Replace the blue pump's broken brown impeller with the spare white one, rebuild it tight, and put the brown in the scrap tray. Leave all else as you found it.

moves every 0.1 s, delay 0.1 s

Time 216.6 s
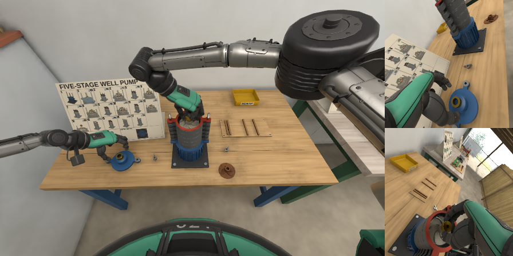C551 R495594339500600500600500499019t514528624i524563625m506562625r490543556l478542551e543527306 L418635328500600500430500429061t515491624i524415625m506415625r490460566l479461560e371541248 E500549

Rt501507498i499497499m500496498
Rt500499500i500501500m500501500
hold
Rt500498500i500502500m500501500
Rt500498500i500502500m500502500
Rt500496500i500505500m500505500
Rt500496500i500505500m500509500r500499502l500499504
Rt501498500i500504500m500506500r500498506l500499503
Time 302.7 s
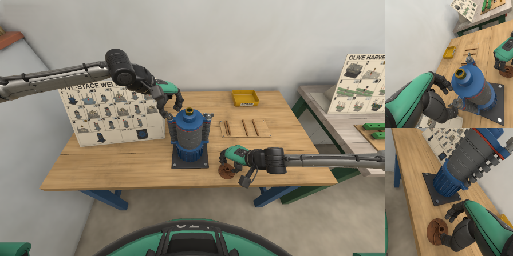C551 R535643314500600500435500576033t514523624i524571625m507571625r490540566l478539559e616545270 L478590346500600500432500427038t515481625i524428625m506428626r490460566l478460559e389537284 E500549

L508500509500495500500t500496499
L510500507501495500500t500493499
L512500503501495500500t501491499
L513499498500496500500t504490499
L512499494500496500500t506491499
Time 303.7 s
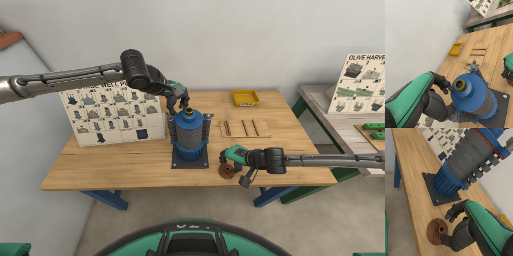C551 R535643314500600499435500576033t514523624i524571625m507571625r490540566l478539559e616545270 L485590345500600500445500417028t516470623i524428625m506428626r490460566l478460559e394538288 E500549

L489502492500495501500t502508502
L487501496500495501500t500509502e492496493
L486501500500495500500t498509501
L487500505500495500500t496508501
L490500508500496500500t494505500
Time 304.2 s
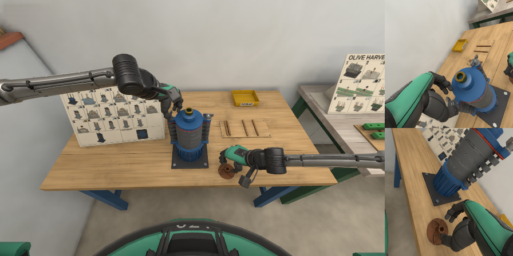C551 R535643315500600500435500576033t514523624i524571625m507571625r490540566l478539559e615545270 L479591343500600500452500412036t521479625i524428625m506428626r490460566l478460559e390537285 E500549

L493500511500496500500t494503500
L496500513500496500500t493501499
L500500513500495500500t493498499
L504499512500495500500t493495499
L508499510500496500500t495492499
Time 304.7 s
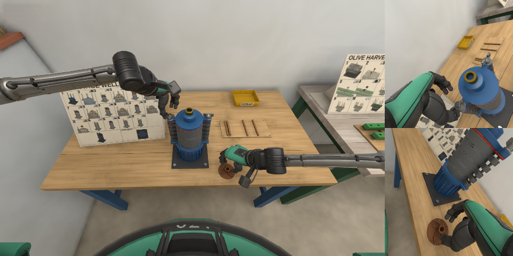C551 R535643315500600500435500576033t514523624i524571625m507571625r490540566l478539559e616545270 L477591348500600500460500408044t515487625i524428625m506428626r490460566l478460559e391538286 E500549

L510499507501496500500t498490499
L512499502501496500500t501489500
L512499498501495500500t504489500
L512499494500495500500t507491500
L510499490500495500500t510495500
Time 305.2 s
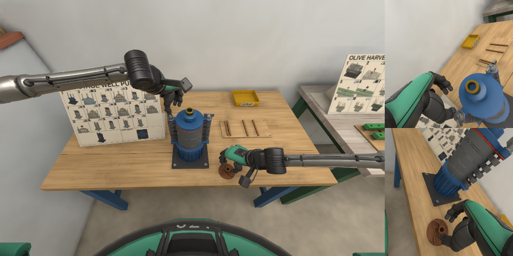C551 R535643314500600499435500576033t514523624i524571625m507571625r490540566l478539559e616545270 L481591350500600500467500406034t507476624i524428625m506428626r490460566l478460559e396538289 E500549

L507500487500496500500t510499500
L503500485500496499500t511503501
L498501486500495500500t510507502
L494501488500495500500t507510502
L490501492500495500500t503510502
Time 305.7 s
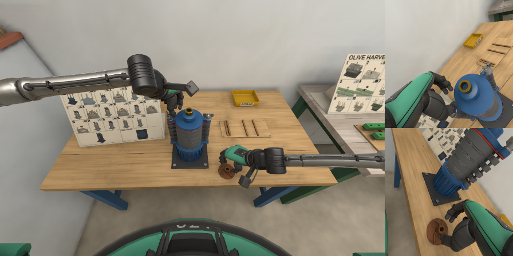C551 R535643314500600499435500576033t514523624i524571625m507571625r490540566l478539559e615545270 L482590345500600500475500403028t519471623i524428625m506428626r490460566l478460559e395538289 E500549

L488501496499496500500t499510501e493498494
L491501499t497509501e497497497
L496500500500499500500t495507500e499497499
Lt494504500
Lt493501500
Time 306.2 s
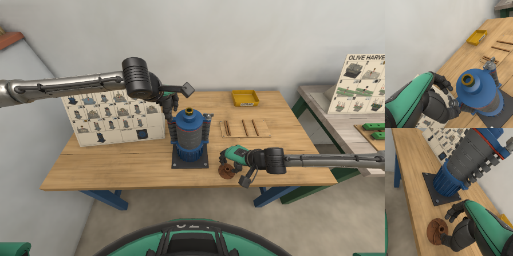C551 R535643315500600500435500576033t514523624i524571625m507571625r490540566l478539559e616545270 L478591343500600500480500402040t520482625i524428625m506428626r490460566l478460559e393538288 E500549

L499499500t493500500
L495499502500498500500t493499500
L490499504500497500500t494498500
L489499508500496500500
L492499510500496500500t495497499
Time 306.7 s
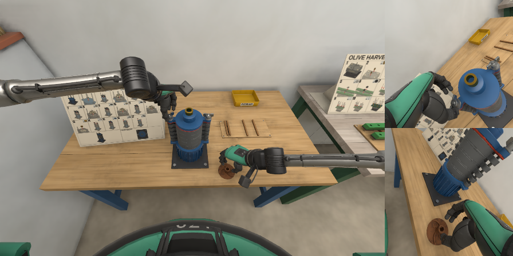C551 R535643315500600500435500576033t514523624i524571625m507571625r490540566l478539559e615545270 L476591345500600500483500401040t515483625i524428625m506428626r490460566l478460559e392538287 E500549

L497500512500495500500t496495499
L501500513500495500500t497494499
L505500511500495500500t499493499
L508499509500496500500t501493499
L510499505501496500500t503492499
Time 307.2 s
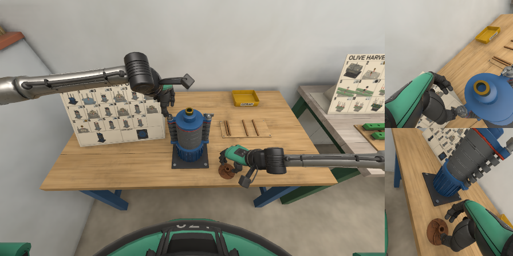C551 R535643315500600500435500576033t514523624i524571625m507571625r490540566l478539559e616545270 L476591350500600499492499400039t509482624i524428625m506428626r490460566l478460559e396538290 E500549

L512499501501495500500t505493499
L512500496500495500500t506494500
L511500493500496500500t507497500
L508500490500496500500t508500501
L506500487500495500500t509503501
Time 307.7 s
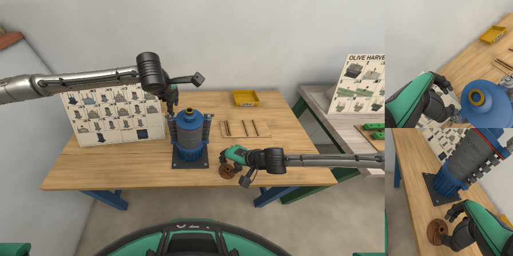C551 R535643314500600499435500576033t514523624i524571625m507571625r490540566l478539559e616545270 L480590349500600500500500400028t512471623i524428625m506428626r490460566l478460559e400538293 E500549

L501501485500495500500t508506502
L497502486500495500500t506508502
L492502488500496500500t502509501
L489501491499496500500t499509501e493497495
L487501496499495500500t496509501
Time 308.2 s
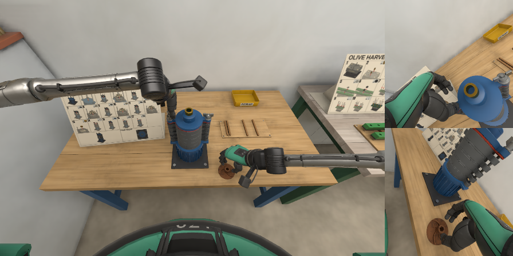C551 R535643314500600499435500576033t514523624i524571625m507571625r490540566l478539559e615545270 L479591344500600500507500400033t522475624i524428625m506428626r490460566l478460559e399539292 E500549

L487500501500495501500t495507501
L488500505500496501500t494504500
L489500507500496500500t493501500
L492500506500497500500t492498499
L496499502t491495499
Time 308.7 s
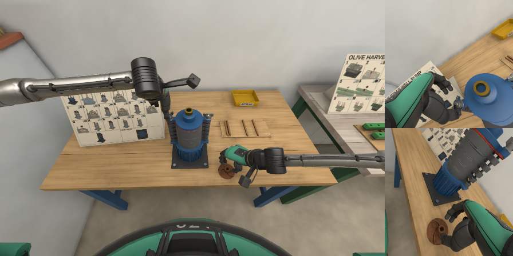C551 R535643315500600500435500576033t514523624i524571625m507571625r490540566l478539559e615545270 L474591345500600500515500401044t520486625i524428625m506428626r490460566l478460559e396538291 E500549

L502499497t492493499
L507499492t493491499
L511499488t496491499
L511498487t499493499
L508499491t503499500
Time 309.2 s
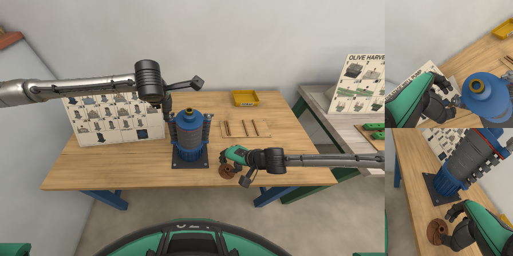C551 R535643314500600499435500576033t514523624i524571625m507571625r490540566l478539559e616545270 L476591341500600500516500401035t510478624i524428625m506428626r490460566l478460559e398539291 E500549

Lt504502501
hold
hold
L500500500500494500500t501498500i500501500m500501500
L500500500500489500500t501493499i500503500m500503499r500500499
